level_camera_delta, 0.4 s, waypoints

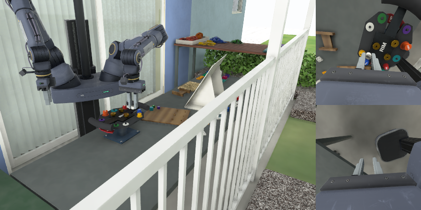R -523 438 1083, 0 100 0, -20 0 98, 27. L -114 439 1033, 0 100 0, -93 0 36, 17. Base. Camera 597, 0 39 92, 100 0 0

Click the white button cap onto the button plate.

R500500500 L471505418499500500483 B500500500
